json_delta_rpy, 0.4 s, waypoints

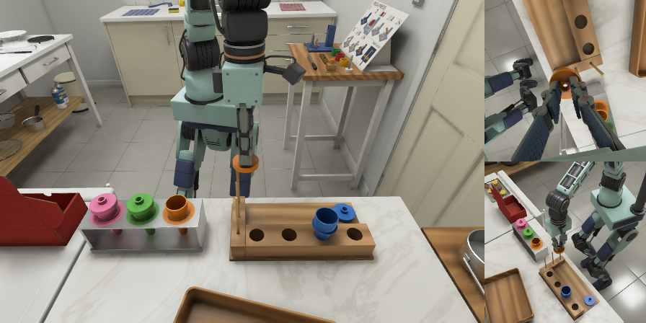R 444 253 214, 1 0 -100, 99 17 1, 17. Camera 853 358 533, -75 -21 -63, -25 97 -2

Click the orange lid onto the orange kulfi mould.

{"arm": {"position": {"x": 58.0, "y": -94.7, "z": -24.8}, "rotation": {"roll": -0.1, "pitch": 0.1, "yaw": 0.0}, "grip": 0.08}}
